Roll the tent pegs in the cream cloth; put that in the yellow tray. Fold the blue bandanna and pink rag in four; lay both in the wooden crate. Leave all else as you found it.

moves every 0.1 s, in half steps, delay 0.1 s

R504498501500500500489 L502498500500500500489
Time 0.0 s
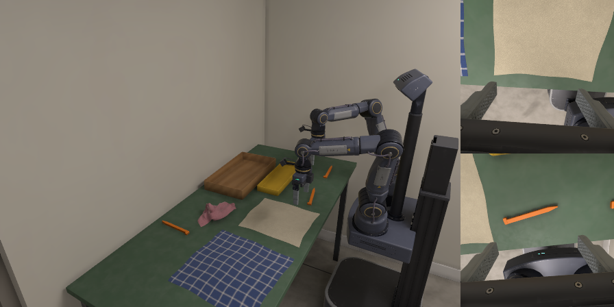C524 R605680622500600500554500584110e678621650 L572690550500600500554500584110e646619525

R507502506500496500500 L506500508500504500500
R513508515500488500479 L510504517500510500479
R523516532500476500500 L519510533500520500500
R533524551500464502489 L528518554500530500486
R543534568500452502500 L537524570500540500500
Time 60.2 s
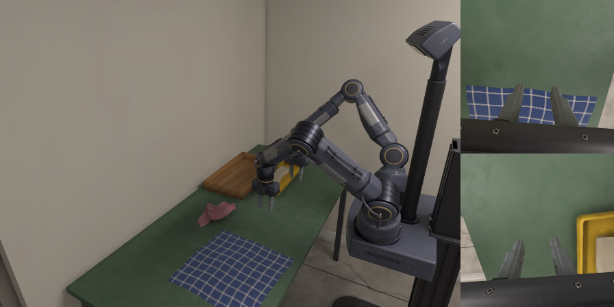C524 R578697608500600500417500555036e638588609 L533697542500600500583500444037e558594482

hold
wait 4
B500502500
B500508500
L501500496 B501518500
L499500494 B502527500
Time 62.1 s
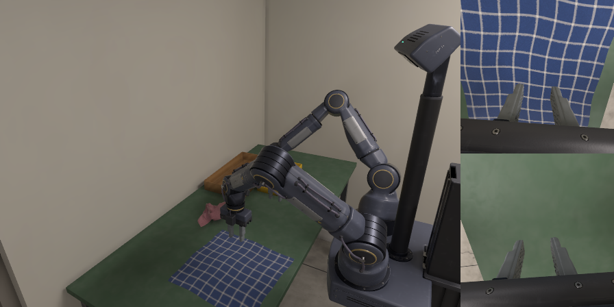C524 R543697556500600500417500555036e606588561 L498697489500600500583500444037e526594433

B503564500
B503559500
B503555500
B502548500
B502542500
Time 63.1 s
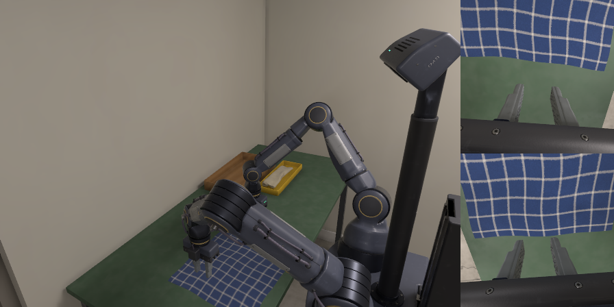C524 R517697516500600500417500555036e577588518 L472697449500600500583500444037e498594390

hold
hold
hold
hold
hold
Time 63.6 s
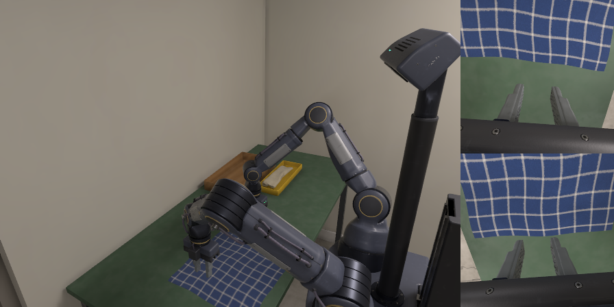C524 R517697516500600500417500555036e577588518 L472697449500600500583500444037e498594390

hold
R503510503 L503510503
R506524508 L506524508
R511546515 L510546517
R513564522500502500500 L511564523
R515578524 L511578523
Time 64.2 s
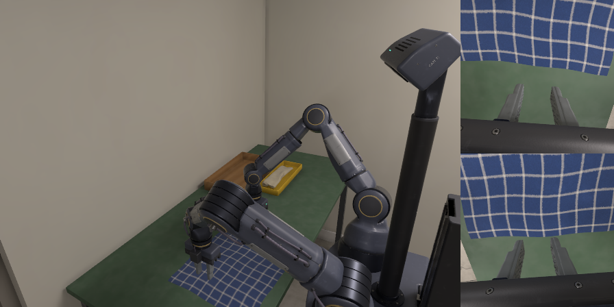C524 R518703518500600500416500555036e575591519 L474703451500600500583499445037e496597393

R512580519 L511580521
R509576513500500502500 L509576513
R505566505 L505566505501502502500
R503554503 L503554503
R502544500 L502544500
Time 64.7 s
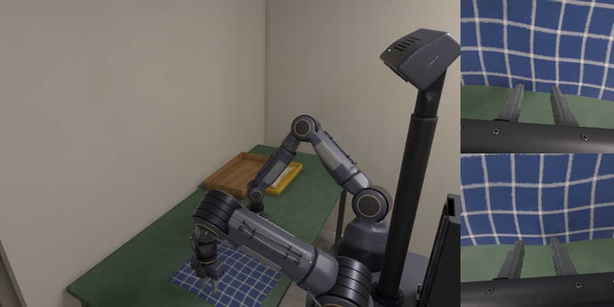C524 R520724523500600500417500556036e567602525 L476724456500600500583500444037e490609404

R500532498 L500530498
R500522498 L500522498
R500512498 L500512498
R502508499 L502508499
L502508499500500498497
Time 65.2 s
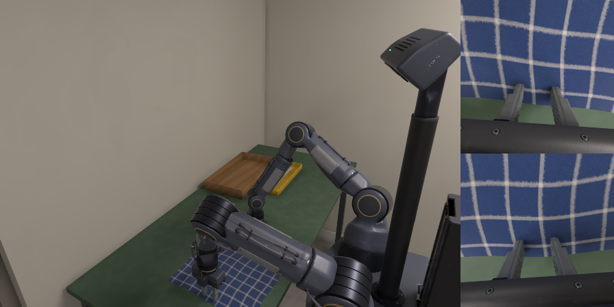C524 R520732523500600500417500556036e563607525 L475732456499600500583500444037e489614407

hold
hold
hold
hold
hold
R502510499500502500490 L502510499500500500490
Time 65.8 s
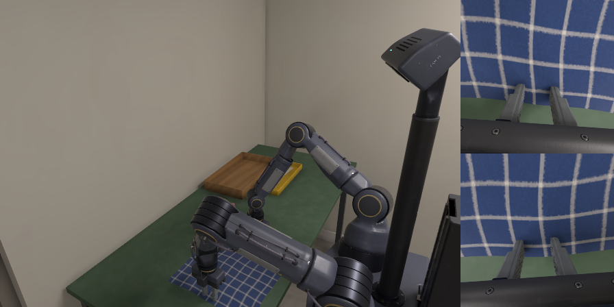C524 R520732523500600500417500556036e563608525 L475732456500600500583500444034e488614407

R502512499500502500490 L502512499500500500490
R502510499500500500490 L502510499500500500490
R502508499 L502508499500500500490
R502508499500500500490 L502508499500500500490
R502508499500500500490 L503508497500500500492
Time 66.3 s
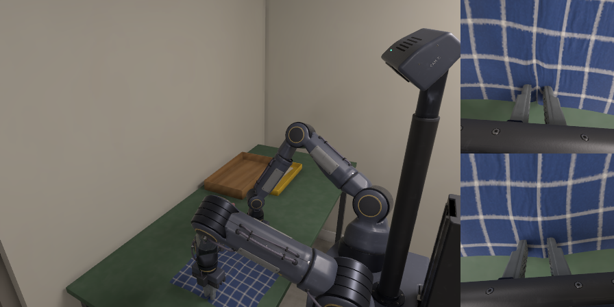C524 R520732523500600500417500556026e563608525 L475732457500600500583500444015e489614407

R502508499500500500490 L503508497500500500492
L503508497500500500495
R504508499500500500490
R504508499500500500491
R504508499500500500494
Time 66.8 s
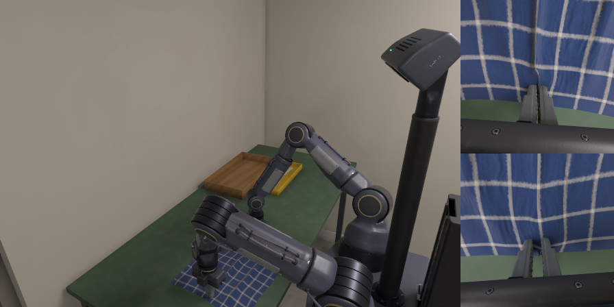C524 R520732523500600500417500556009e563608525 L475732457499600501583501444002e489614407

hold
L501508494
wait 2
R506500501 L501500494
R506490501 L501490494
R508468502 L500468492
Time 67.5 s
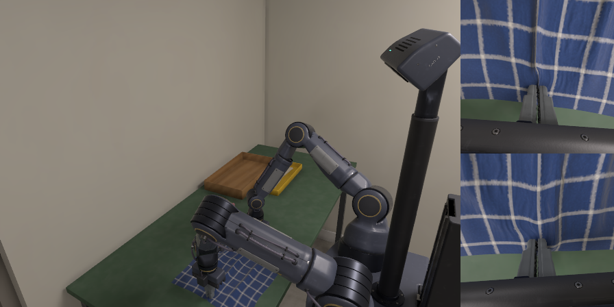C524 R520732523500600500417500556002e563607525 L476732457500600500583500444002e489614407

R509446498500502500500 L498446489
R511430490500504500500 L497430485498502500500
R515422481500506500500 L494422482498506500500
R518416469500510498500 L491418477500510500500
R520414458500512498500 L488414472500512500500
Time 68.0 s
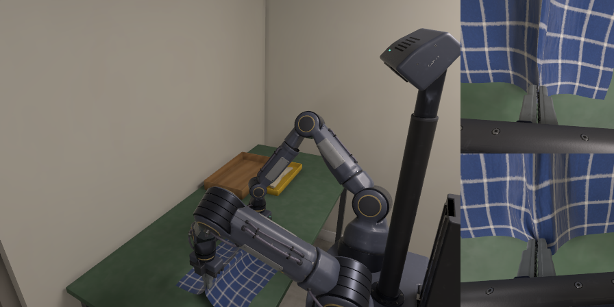C524 R522716520499600500419499559002e571597523 L475716454500600500581500441002e492605400

R523418448500514498500 L487416468498514501500
R526422442500518498500 L487422468498516501500
R528432435500520498500 L485432468498518500500e515478454
R530440425500522500500 L484440465498522500500
R532448417500524500500 L484448465500524500500
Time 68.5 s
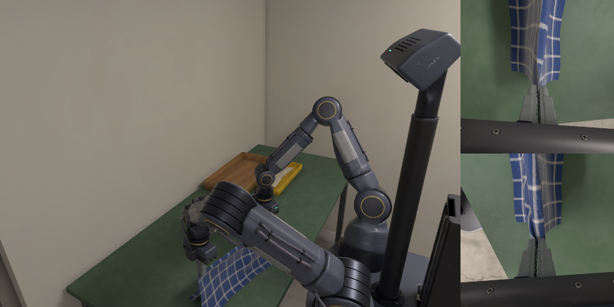C524 R528695504499600500429500571002e582582512 L471695447500600500571500429002e498594388

R535454416500526498500 L483454467500526500500
R531460421500524498500 L483458469498524501500
R526466432500520498500 L486466474500520502500
R522476452499514498500 L490476483500514500500
R518484469499510498500 L495482488500508500500
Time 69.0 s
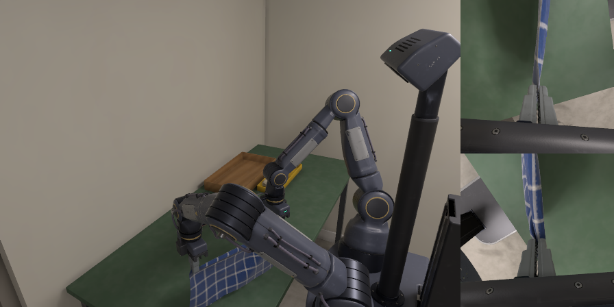C524 R534685484499600500445499584002e590574502 L467685440500600501555500416002e501591379

L498490493498504501500
hold
R506498499 L500500498500500502500
hold
hold
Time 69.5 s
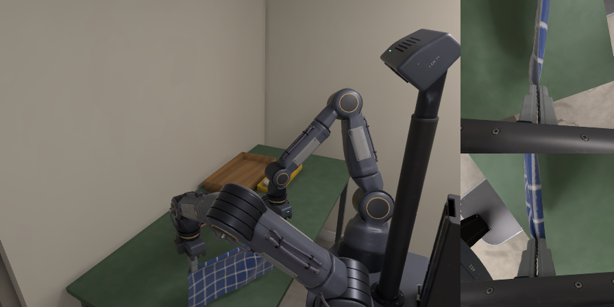C524 R535683481499600499448500585002e592573500 L466683439500600500552500415002e502590378

hold
hold
R506500501
hold
hold
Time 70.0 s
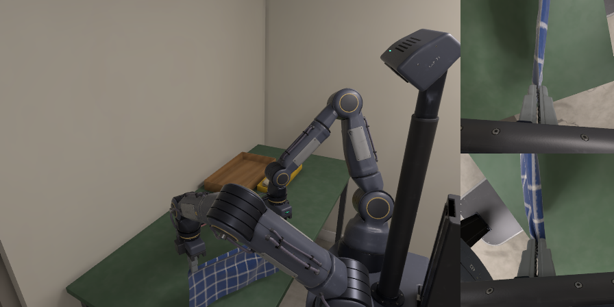C524 R535683481499600499448500585002e592573500 L466683439500600500552500415002e502590378

hold
R506500501
R505506505 L497504503
R500514510 L494514509
R493528521502500500500 L488528518
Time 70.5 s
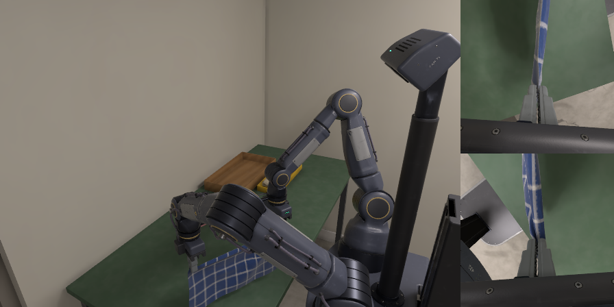C524 R535684482499600499448500585002e591573500 L466684439500600500552500415002e501590378

R488540532504500501500 L481540528501500502500
R482550543506500501500 L474550539505500505500
R476558550508500502500 L470556546507498506500
R472560555509500504500 L467558552507498506500
R472560559511500505500 L464560555508500508500
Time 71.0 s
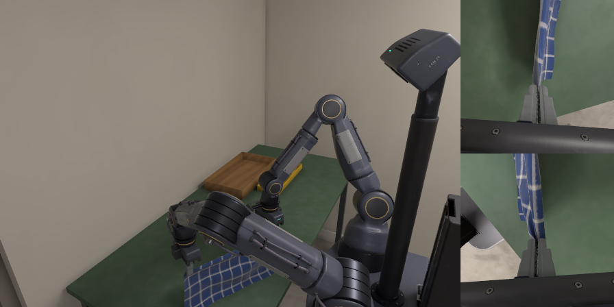C524 R529697492497600504448495585002e581578503 L460697449498600504552504415002e494599385

R472558559511500505500 L464558555510500509500
R472558559511500505500 L464558555510500509500
R472560559511502507500 L464560555510500509500
R472560559511502507500 L464560555510500509500
R472558559511500505500 L464558555510498509500
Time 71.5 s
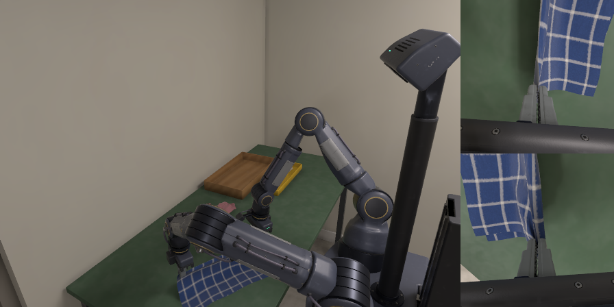C524 R519714507491599512449485584002e566587504 L450714465493599513551515415002e487613397

R472556557511500505500 L465556553510498509500
R475552554511500505500 L470552548508500508500
R481546547509500504500 L473544543509500506500
R488532534507500504500 L480530530507500506500
R493518521 L488518518
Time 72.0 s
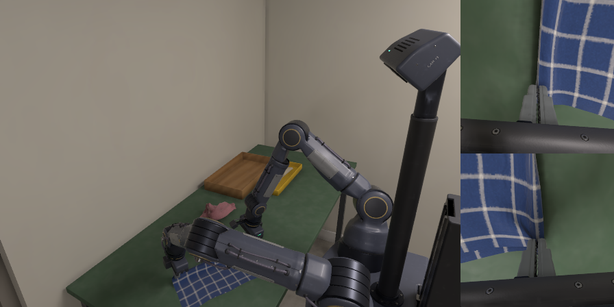C524 R511728521487597520449476583002e554599504 L442728478488597521550524417002e483629407

R500508510 L492508506
hold
hold
hold
R503498505502502499517 L498498500500498502517
R502498507 L497498503
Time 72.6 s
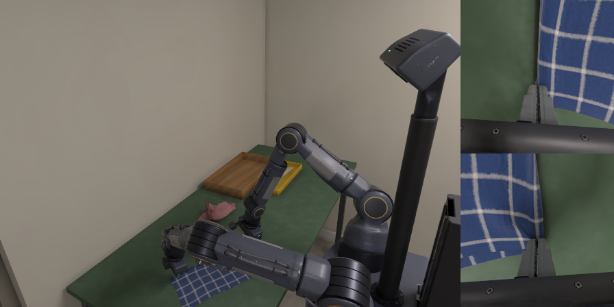C524 R510730522486597521449474582002e552602504 L441730480487597522550525417002e483632409

hold
R503498503 L498498501
R500498502
R499498504 L501498504
R499498506 L499496506
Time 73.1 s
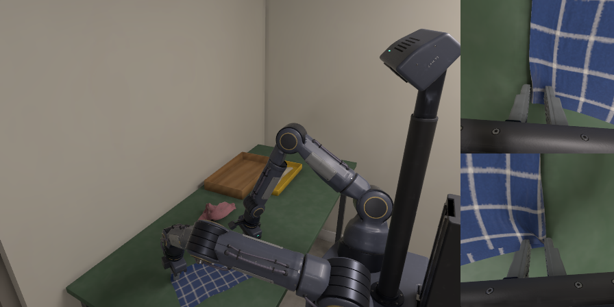C524 R510730523487597522450474582019e551602504 L440730481486597522551525418019e483633410

R496496507 L496494509
R493488513 L495488513
R491476519 L494476517
R488460516498496500500 L497460512500496498500
R486450509499490498500 L506450501500492498500
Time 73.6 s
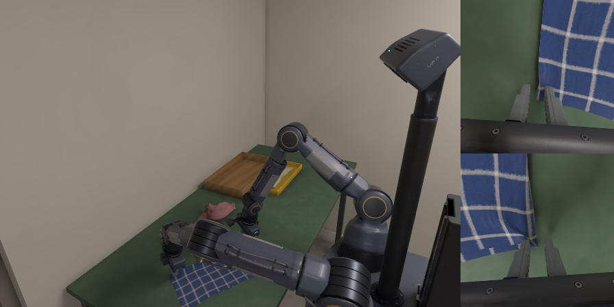C524 R508727527487597522450474582019e554602508 L439727484486597522550525418019e484634412

R478450499498482493500 L525450483499482496500
R472458489496470489500 L546456464500470492500e505442468
R463470483493458486500 L564470447499460487500
R454480477491452486500 L575482436497452485500
R450488476491448486500 L583486429495446485500
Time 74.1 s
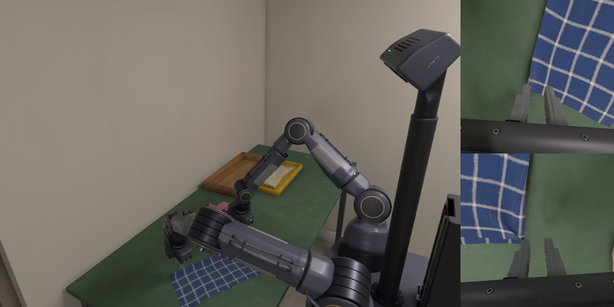C524 R501716526490598516430482569019e560600516 L447716477488598519569522431019e486619406

R451490474491446486510 L585488430495446485510
R454490470489444487500 L584490442497444487500
R455490467488438489520 L587492455497440487519
R455494463489432493500 L587494482498434489500
R457500457489428495521 L585498504498430489515
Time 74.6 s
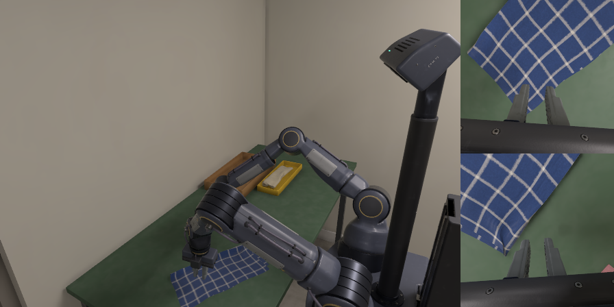C524 R487713518499600503403498525023e555612520 L470713461493599511597509476029e495601401

R462504454491426496500 L585502524500428490500
R464508452490428498500 L580508534502426492500
R469518456492438500500 L569518531501436494500
R479528468494454501500 L552528525501454494500
R486536480496472501500 L534538514501472496500
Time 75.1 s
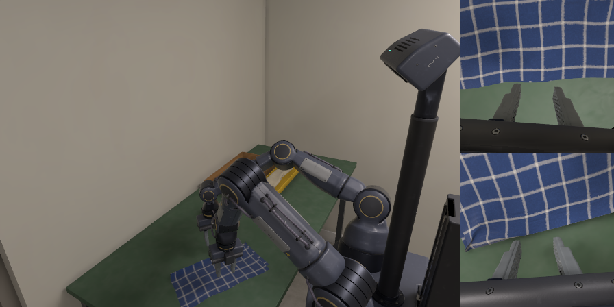C524 R477715506503600494408501461044e546625516 L491715467494600508592502540044e507594416

R494540490498486501500 L515540506500486498500
R499532496 L506532501
R502520499 L502520500
L502510499
R502502500
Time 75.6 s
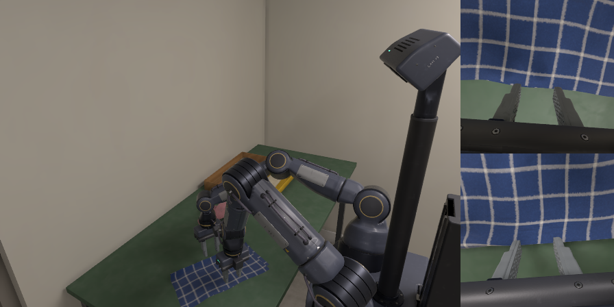C524 R474724503504600492415500448044e543632515 L495724469496600507585500552044e508599425

hold
hold
R500500498502500500512 L498500500500500500512
R499502496502500500524 L496502499498500500524
R496506491502500500500 L492506498
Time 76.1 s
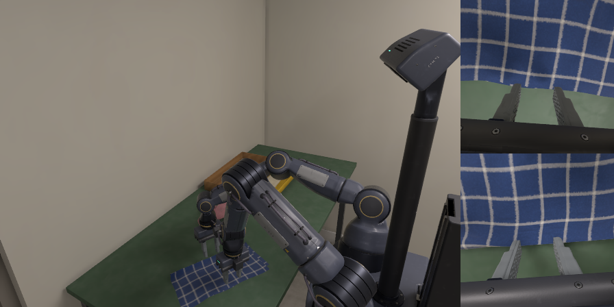C524 R474725503504600493415500448044e543633515 L495725469496600507585500552044e507599425

R495510488504500501522 L488510497498500500526
R493514486503500503500 L487514495497500497500
R493516486503500503500 L486516497497500497500
R495516488 L490518498
R498516493 L494520499498500500500
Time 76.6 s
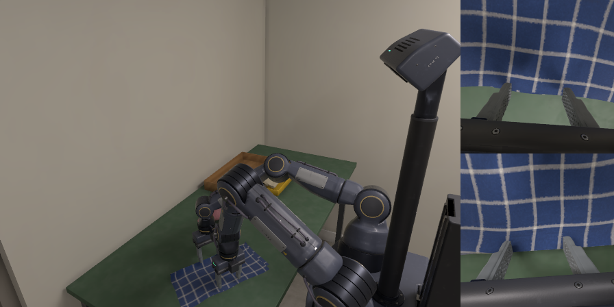C524 R472728501503600495415500448070e541635512 L492728469497600505585500552070e504603425

R501518496 L498518500
R500516498502500500500 L500514498
R500510500 L500510498
R502508499 L500510498
hold
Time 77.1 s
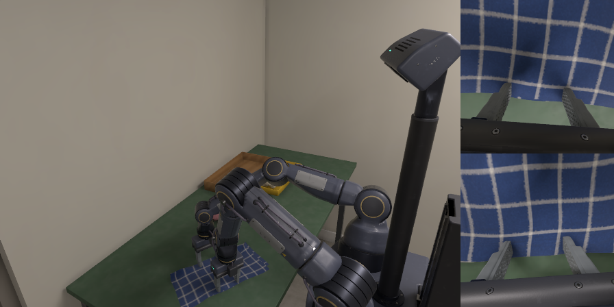C524 R472732500502600497415500448070e540637510 L491732469498600504585500552070e503606427

hold
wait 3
R502510499500500500490 L500510498500500500490
R502510499500500500490 L500512498500500500490
R502512499498498500490 L500514498500500500490
R502510499498498500490 L500512498
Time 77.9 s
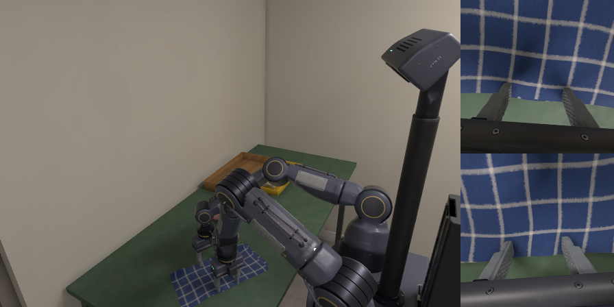C524 R472732500502600497415500448060e540637510 L491732469498600504585500552066e503607427

R504508499498500500490 L503510497500500500490
R502510499500500500490 L503512497500500500490
R502512499500500500490 L503514497500500500490
R504510499498500500490 L503512497500500500490
R504508499498500500490 L503510497500500500490
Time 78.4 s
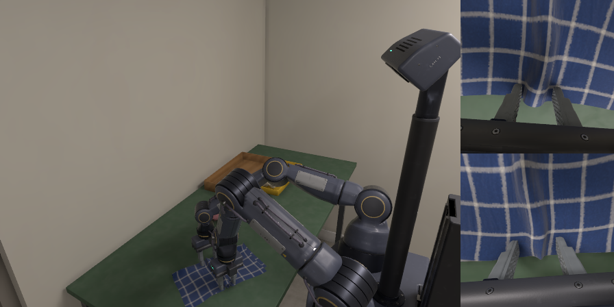C524 R471732500502600497415500448044e539637510 L491732469498600504585500552041e503607427

R505508497500500500490 L503510497500500500490
R503508497500500500490 L503510497500500500490
R503506497498500500490 L503508497500500500490
R503504497498498500490 L503506497500500500490
R504504499500498500490 L503504497500500500490
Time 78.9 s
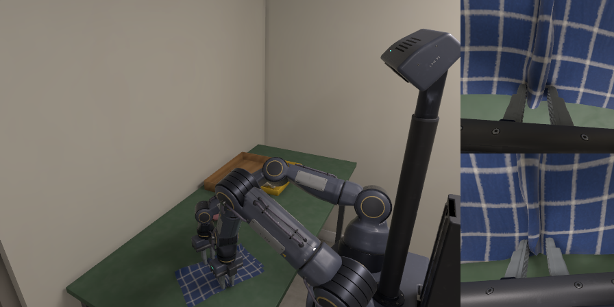C524 R471732500502600496414500448021e540637510 L491732469498600504585500552022e503606427

R504502499500500500490 L503502497500500500490
R504500499500500500493 L505502497500500500491
R502498499500500500494 L505500497500500500494
R502492500 L503494497
R502486500 L502488499500500500495
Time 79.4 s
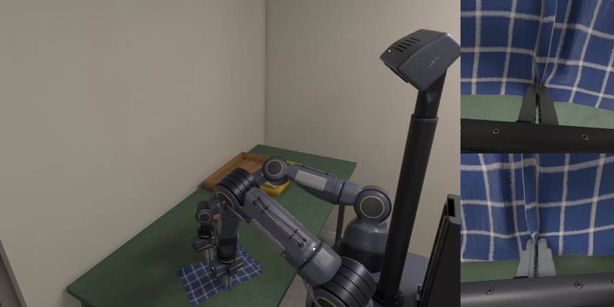C524 R472732500502600496415500448003e540637511 L491732469498600504585500552003e503606426

R502476499 L502476499
R502466499 L502468499
R502462499 L502464499
R502464499 L502464499
R502474499 L502472500
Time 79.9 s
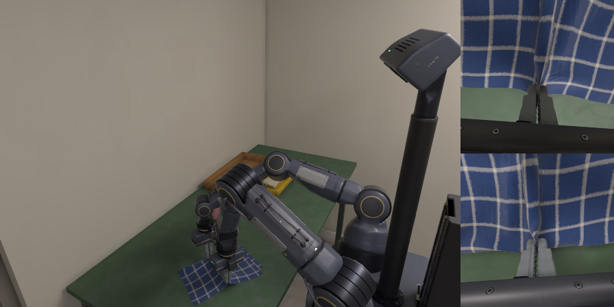C524 R472724500502600496415500448003e541632511 L491724468498600504585500552003e504602423

R500484500 L502484499
R502492500 L502492500
hold
hold
hold
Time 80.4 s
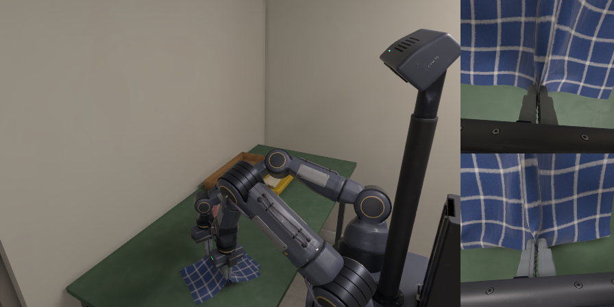C524 R472721500502600496415500448003e542629511 L491721469498600504585500552003e505599421

hold
hold
R509490498498502500500e504500509 L505490497500504502500
R519480498498506500500e513488515 L512478495500506502500e501488488
R533462500498510500500 L521462491502510500500
R543446500498514500500 L528448486504514501500
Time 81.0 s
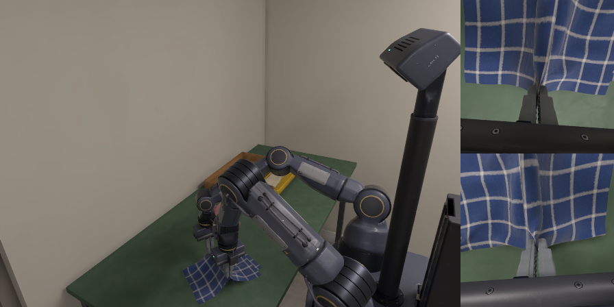C524 R474718500502600495413500450003e543628513 L492718468497600504587500550003e506597420

R558432499496520499500 L538434486504520501500
R568430498497524497500 L543432484501524502500
R577434498497528497500 L545436484501526502500
R581444497499530498500 L545446484502530500500
R588452494498532500500 L546452486500534500500
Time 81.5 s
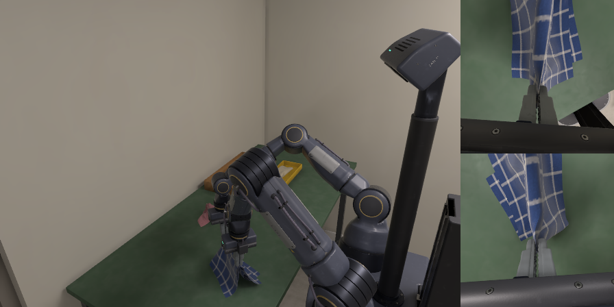C524 R492701500502600492405500470003e557609520 L503701464497600508595501530003e512585409

R592458493498534500500 L546458486500534500500
R586468494500534498500 L542468487500532498500
R578476494500532498500 L534476486500532500500
R546496497498524500500 L514496491500524500500
R515516499500518502500 L493516494500518502500
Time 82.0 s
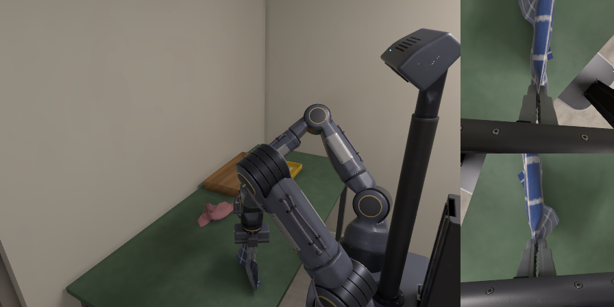C524 R513692498500600492400499500003e576591520 L513692461499600509600501500003e516579400

R479540501501510504500 L466540498501510504500
R452554503500504508500 L448554502500502508500
R437562504500500510500 L436562503502500511500
R431564504501500513500 L430564502501500515500
R429562504503500515500 L428564501500500516500
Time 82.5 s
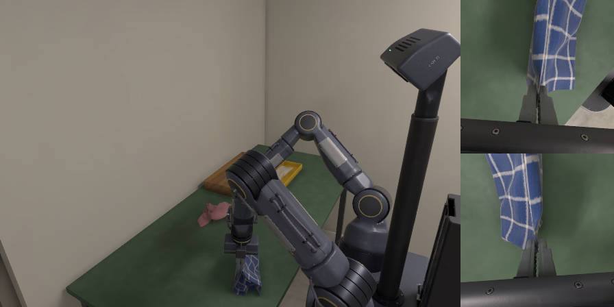C524 R503706499493599491400493506003e569597521 L501705462494599509600507494003e511585406

R431560504502500517500 L429562504502500517500
R431562504502500517500 L429564504503498515500
R429562504503500515500 L430562502501498515500
R435554505503500513500 L436556501501500515500
R446546503501500513500 L444548503501500513500
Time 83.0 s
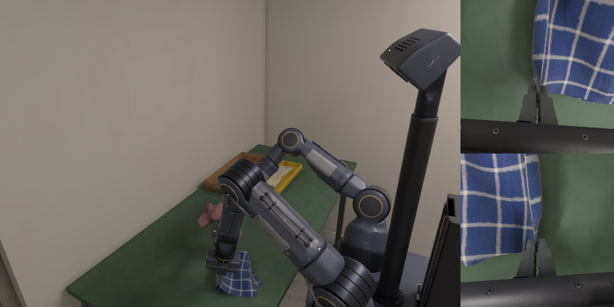C524 R484723500480598492402480506003e555613520 L482723463481598509598520494003e505596418

R462532503502500511500 L459534500502500511500
R477520503501500506500 L475520500
R490508500 L490508500501500504500
hold
hold
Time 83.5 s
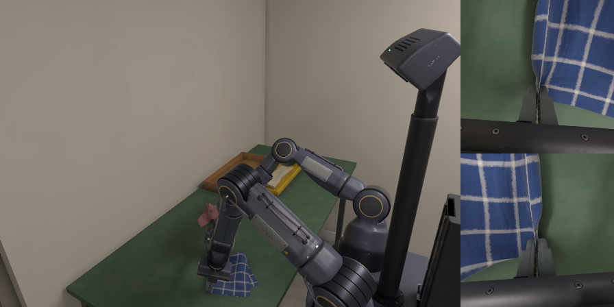C524 R476730500474596492404474506003e549622519 L474729463475596511596526494003e504603425

R502500500
R502500500502500500519 L499502498500500500519
R500500500
R496498499 L497502497
hold
R499498498 L498498500
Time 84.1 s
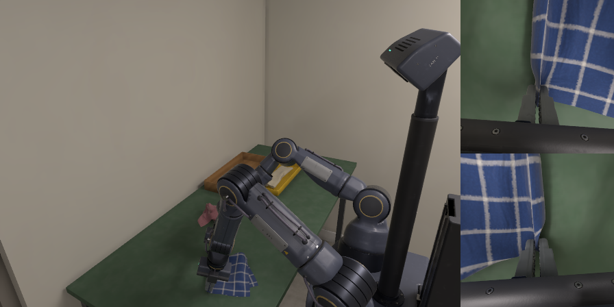C524 R476730501474596493404474506013e549622518 L474730463475596511596526494011e504603425

R499498498 L498496500
R498498500 L496498499
R494496499 L494498501
R490494500 L492494500
R482490500 L484488500
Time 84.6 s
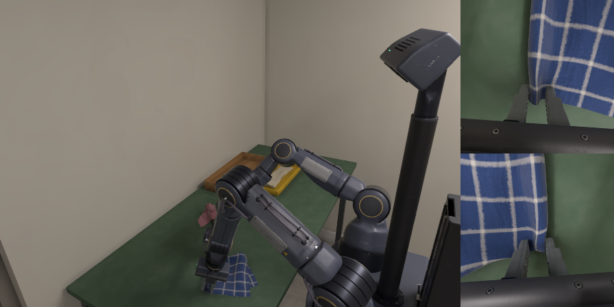C524 R475729501474596493404474506022e549622518 L472730463475596510596526494022e503603424

R475484500 L475484500500500500503
R473470502 L471472501
R479456503498502500506 L475458502498500500507
R500444508497512495500 L490444506497504497500
R525436516498520491511 L508438510496510493505
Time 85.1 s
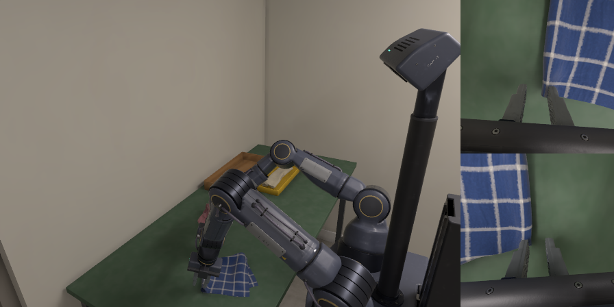C524 R468723501474596493403475507022e548622517 L465723464475596510596526494029e500602417

R554438523497532485500 L523438514493514488500
R575442530496542481515e540444512 L535440519491518486504
R586444535497546479500 L540444520490520483500
R590448538499548479500 L542448520490520483500
R582452534501546480500 L540452520490520483500
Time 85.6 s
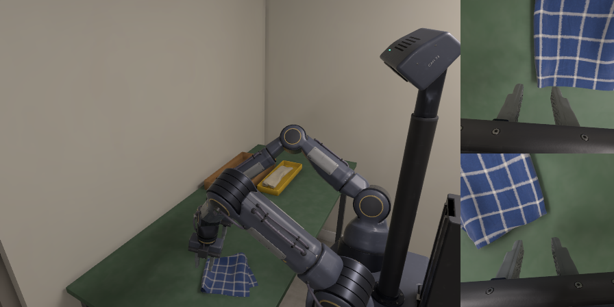C524 R483707508486599497408489538038e557607519 L472707468487599505597514478038e499597409

R570458527502538482500 L535458517493518486500
R551470518501528488500 L524472512496512489500
R533482510500518492500 L515482506498506493500
R517492506
hold
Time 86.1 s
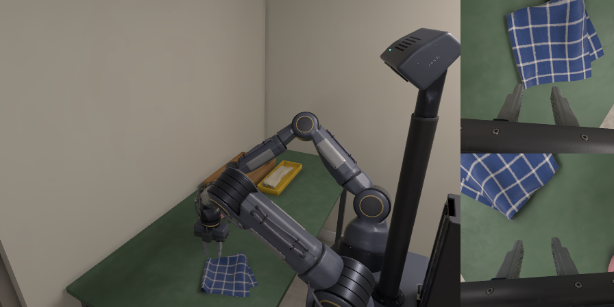C524 R499697515500600500424500565038e566596518 L480697472500600500594500465038e500597408

L502498499500500500500
hold
hold
L500500498
hold
L500502498
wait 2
